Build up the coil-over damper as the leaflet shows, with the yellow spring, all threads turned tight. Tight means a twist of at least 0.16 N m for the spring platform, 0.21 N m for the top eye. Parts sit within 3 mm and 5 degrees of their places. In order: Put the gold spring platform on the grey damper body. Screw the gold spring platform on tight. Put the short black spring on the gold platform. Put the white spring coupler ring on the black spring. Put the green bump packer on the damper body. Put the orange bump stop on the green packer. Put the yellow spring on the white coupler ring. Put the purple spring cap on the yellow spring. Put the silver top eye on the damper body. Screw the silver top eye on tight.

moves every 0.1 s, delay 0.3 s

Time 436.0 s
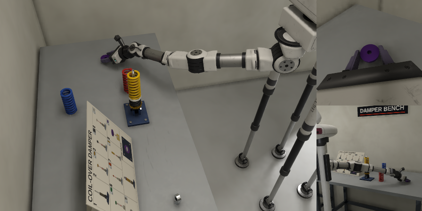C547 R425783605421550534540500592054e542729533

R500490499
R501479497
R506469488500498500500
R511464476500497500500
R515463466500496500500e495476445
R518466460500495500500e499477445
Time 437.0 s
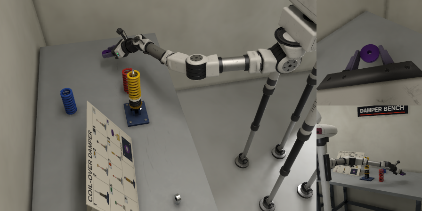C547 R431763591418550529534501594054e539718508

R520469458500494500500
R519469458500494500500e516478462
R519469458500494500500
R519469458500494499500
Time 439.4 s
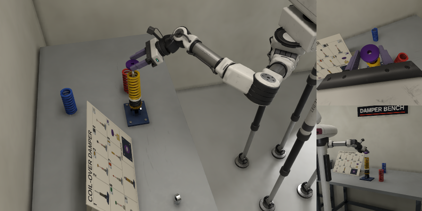C547 R472710504414551493493501600054e585684442

R500514500
R500514500
R500512500
R500510500
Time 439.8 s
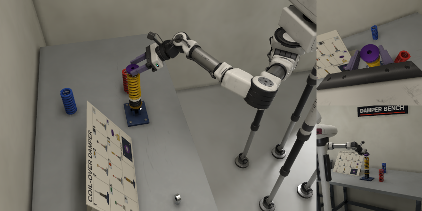C547 R472717504414551493493500600054e584687441

R501507500
hold
R500501500500499500500
hold
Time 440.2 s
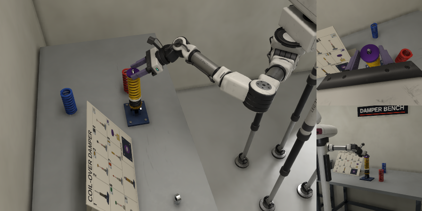C547 R472721504414551493493500600054e583691441

R500501500500500500500
hold
R500501500500500500518
hold
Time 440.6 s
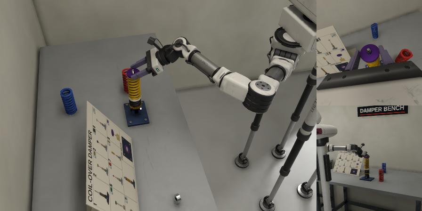C547 R472722504414550493492500600054e583691441

hold
hold
hold
hold
R501499500
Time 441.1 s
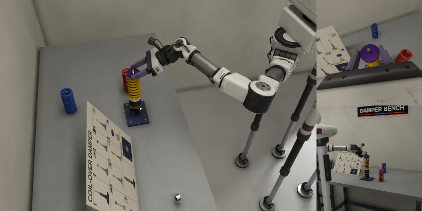C547 R472722504413550493492500600059e583692441

R509495500e506491499
R518491500500500499497e513489495
R529489494500500498500e522490491
R536492484499499497500e532490487
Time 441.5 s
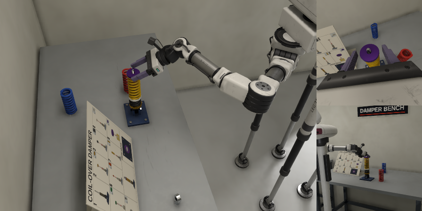C547 R472722504414550493492500600072e583692441

R531502468499497495493e537494485
R521512455499496493490e537498486
R515519449499495490500e534499488
R515520447499494488500e530496492
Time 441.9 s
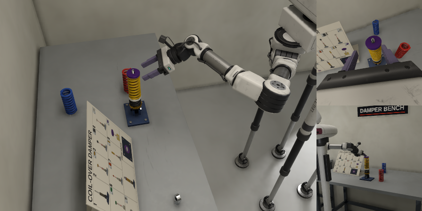C547 R485718500415552492491501600063e593687437

R516519448499494487500
R517518448500493486500
R516519448501493485500
R516520448501493485497
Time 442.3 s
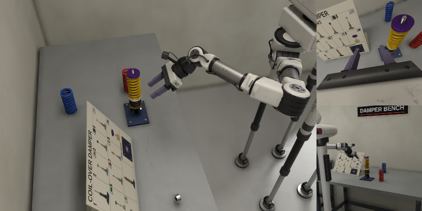C547 R492726478425564485484504599059e607686432

R516520449501493486500
R516519449502493486500
R515519449504494485500
R515519449505494486500
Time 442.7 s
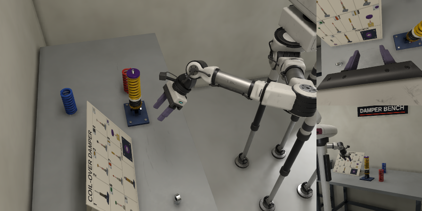C547 R499734455442579479475508597059e615685431

R515520450505494486500
R515520451505494487500
R515520452506494487500
R515521452506494487500
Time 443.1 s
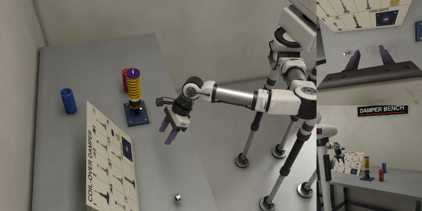C547 R506742434462590480468508594056e618687430

R514523453507494488500
R513525454508494489500
R512526457508495490500
R511527463508495490500
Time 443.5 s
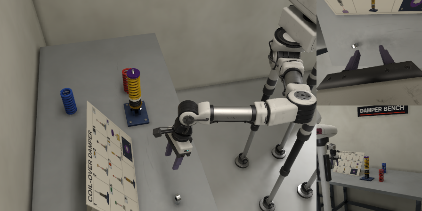C547 R512751413482597486461506592056e614691429

R507524475506496493500
R503518487503498496500
R501510495501499498500
hold
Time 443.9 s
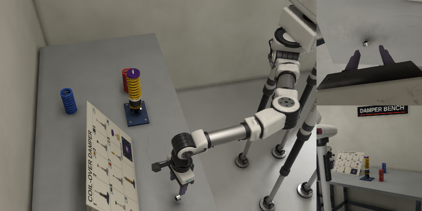C547 R517763396498600498455501589056e604699430

hold
hold
R500507500
R500515500500500500497
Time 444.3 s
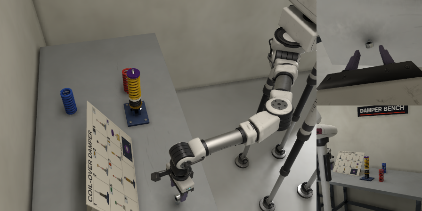C547 R518766394500600500454500589056e600703431

R500524500
R500528501
R500524501500500500490
R500517500
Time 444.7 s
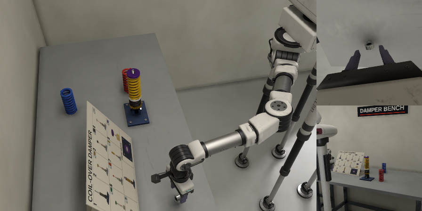C547 R518771394501600500454500589056e600704431

R500508500
hold
hold
R500500500500500500460
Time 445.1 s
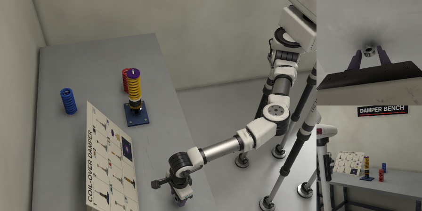C547 R518780394501600500454500589046e599709431

R500500500500500500460
R500500500500500500468
hold
hold
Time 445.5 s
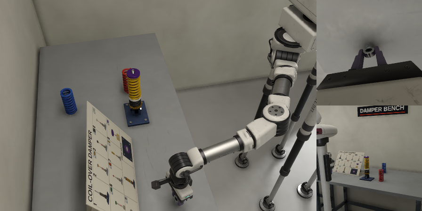C547 R518780394501600500454500589032e599709431

hold
R499491501
R498480503
R495470512500497500500
R491465524500494500500
R487466534500492500500
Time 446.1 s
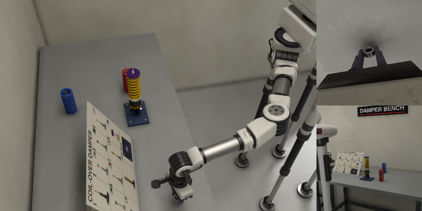C547 R517778394501600500454500589032e599709431

R484469540500490500500
R483472542500489500500
R483472543500489500500
R483472543501490500500
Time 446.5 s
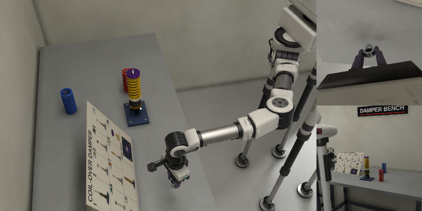C547 R513764405500600500445500584032e600701431

R483472543501490500500
R483473542500489500500
R483472542500489500500
R483472543500490500500
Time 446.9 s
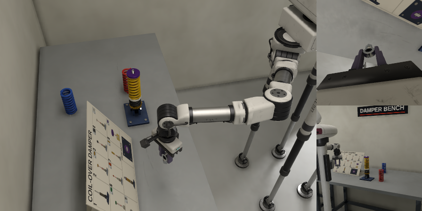C547 R506752424500600500433500574032e597693434

R483472543501490500500
R483472542501489500500
R483472542500489500500
R483473542500490500500
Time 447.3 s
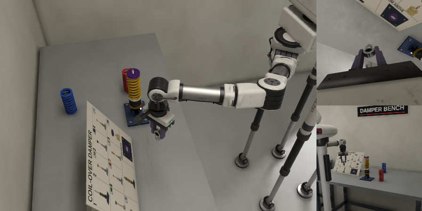C547 R499740442500600500422501562032e590686439

R483473543500490500500
R484473542500489500500
R483472543500489500500
R483472543500490500500
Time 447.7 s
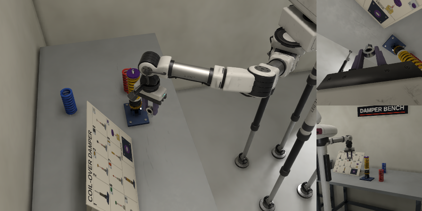C547 R491728460500600500413500549032e582679446

R482473543500490500500
R482473542500490500500
R482474542500490500500
R482479541500491500500
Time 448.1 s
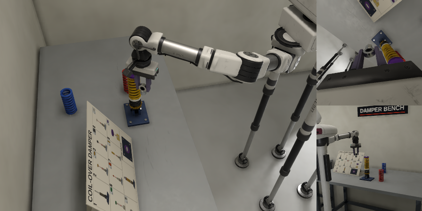C547 R484716479500600500406501534032e572673457

R482486538500493501500
R486496530500495501500
R493502520
R498503509500499500500
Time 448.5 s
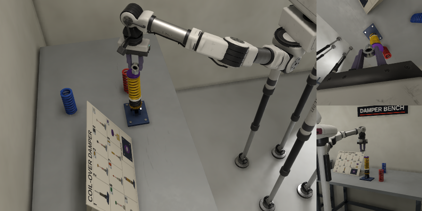C547 R476707497501600500402501521032e562669472

R500501503
hold
hold
R500506500
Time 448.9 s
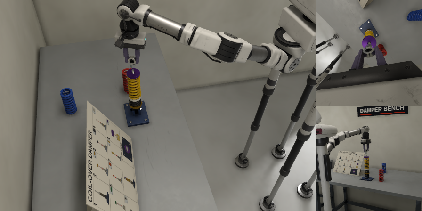C547 R473707504500600500402500517032e557670479

R500512500
R500513500
R500510500
R500507500
R500506500
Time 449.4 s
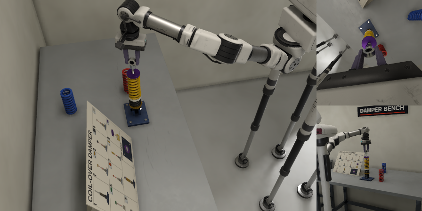C547 R473709504500600500402500517032e557671478

R500504500
hold
hold
R500500500500515500500
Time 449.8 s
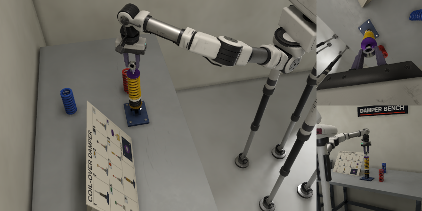C547 R473714504500600500402500517032e557672476

R500500500500531500500
R500500500500542500500
R499500500500548500500
R499500500500551500500
